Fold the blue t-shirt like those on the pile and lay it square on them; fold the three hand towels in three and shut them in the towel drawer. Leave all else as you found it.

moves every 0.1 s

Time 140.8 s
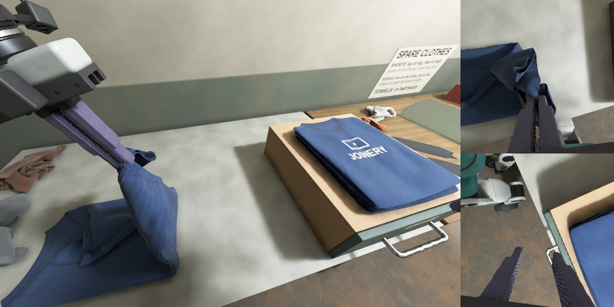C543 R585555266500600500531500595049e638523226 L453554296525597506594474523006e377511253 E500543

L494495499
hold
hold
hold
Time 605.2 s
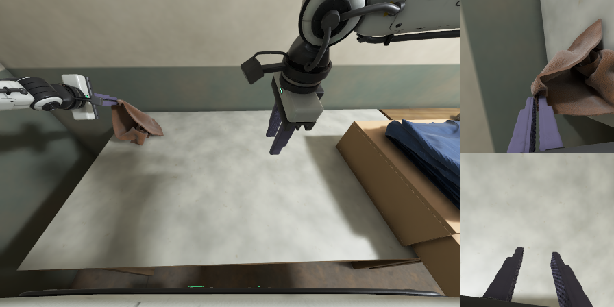C549 R530573318499599517497483598045e600499278 L384585391495555584503584445006e381517266 E500549

hold
hold
R501499502501501502500 L503493500500501500500e498500497
R502498504502503504497 L508484498e496498493
R503496505504504505500 L513474497501502499500e494497490
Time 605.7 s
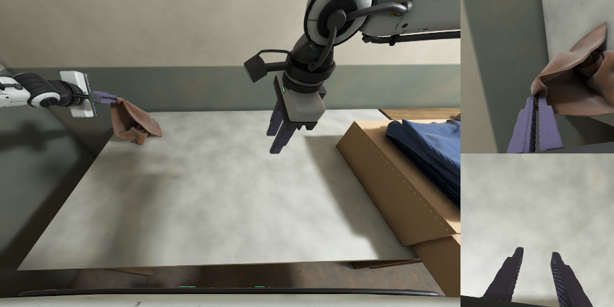C549 R530573319496598519499481598045e602499277 L385581391496555584502584445006e380517264 E500549

R504495507505505507500 L517468496501503499500e492499487
R503494508505506508500 L518467496500503500500e493501489
R504494508505506507500 L519467496500503500500e494503491
R503494508505506507500 L520467496500504499500e495503493
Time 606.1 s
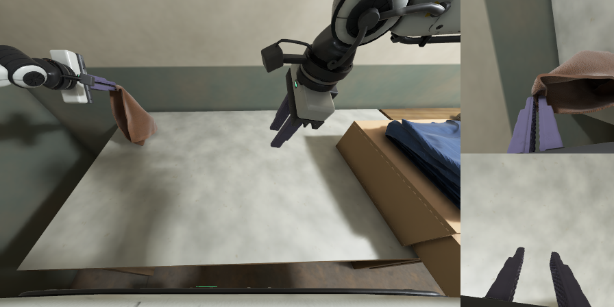C549 R532570322488596527510474596042e608501273 L393566389500554584500584446006e377517260 E500549

R502494508505506508500 L519467496500504499500e497502496
R502494508504506508500 L520467497501503500500e499498498
R502493509505505507497 L521469497501503500500e502493500
R501493508505505507500 L522469497501503499500e504489501
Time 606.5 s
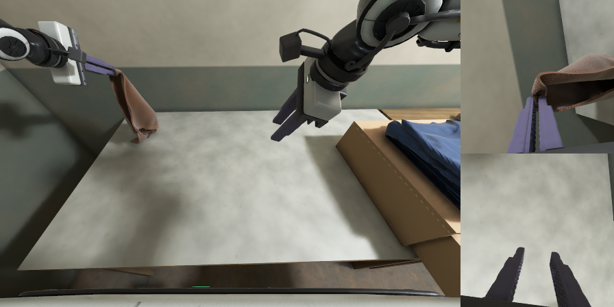C549 R533568326480591535522469593042e614503269 L402552387505553584498585447006e376516258 E500549

R501493508505505508500 L522469497500503499500
R500492509504504510500 L523469498501503500500
R500492509503503512500 L523470498501503500500
R500492509503502512500 L524471497500503500500
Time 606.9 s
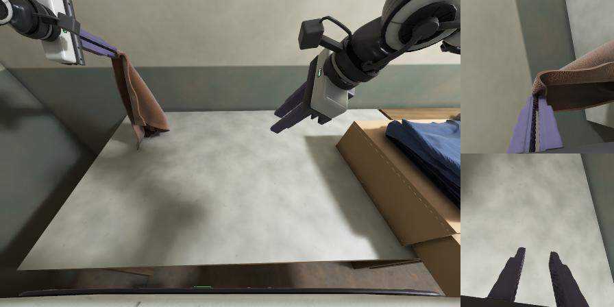C549 R533564330469585542532468589039e620507265 L412539386509553585496585447006e379511259 E500549

R499492509504502512500 L524470497501503500500
R498491510504502512500 L525470497501503500500
R498490510503502512497 L525470497501503500500e510484504
R499490510503502513500 L526470498501503499500e512483504
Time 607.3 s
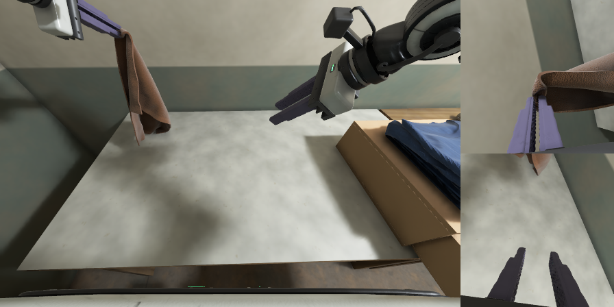C549 R532560334456576548541470586039e625513260 L423525385513552585494586449006e383505261 E500549

R499490510504502513500 L526472498500503500500
R499490509504501512500 L528472498500504500500
R498489509503501512500 L528472498501503500500
R498490510503502512500 L528474498501503500500
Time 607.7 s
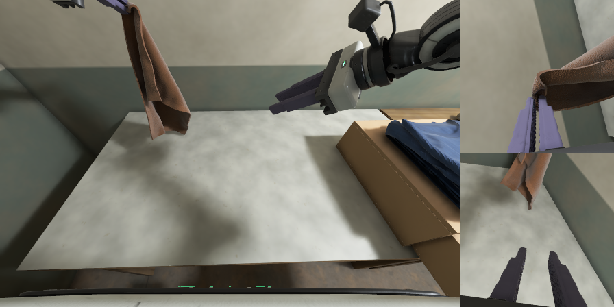C549 R532555338443564552548474584036e629519257 L435512384517551584492586449006e389499264 E500549

R499490510504502512500 L528474498501503500500
R498490509504502512500 L529475499501503500500e517486506
R498489508503502513500 L529476500501503500500e518485506
R498490508503501513500 L529477500501503500500e519487507
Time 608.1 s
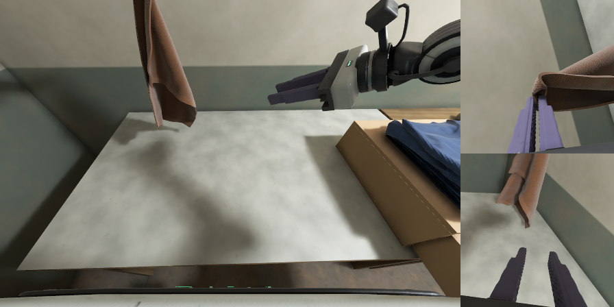C549 R531551343434549557555479581036e631523254 L448501383521551584489586451006e396493267 E500549

R498490508503500513500 L530478500501503500500e520489508
R497490507503499514500 L531479501501503500500e522489508
R497490507504499515500 L532480501501503500500
R497490507504499515500 L533481500
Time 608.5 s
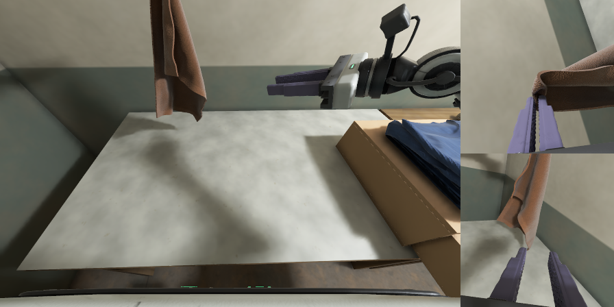C549 R530546346425531559558488580036e633528253 L462492383524550583487587452006e406488271 E500549

R496490507503498515500 L534481501500502500500
R496490507503498515500 L534482501500503500500
R496491507503499514500 L534484501501503500500
R497492505503499511500 L527488501501502501500
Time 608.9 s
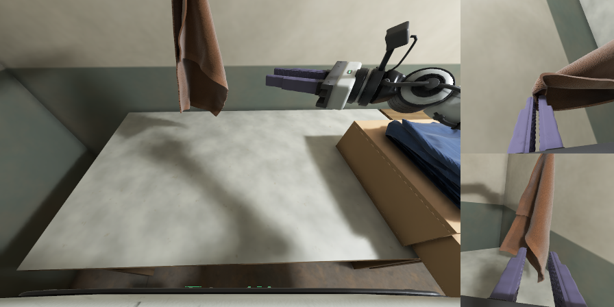C549 R528542349419511558558497581036e633539254 L477484384527550582485587452006e419485275 E500549

R498494503502499509500 L519491500e520493503
L510495500e511495500
R499499500
hold
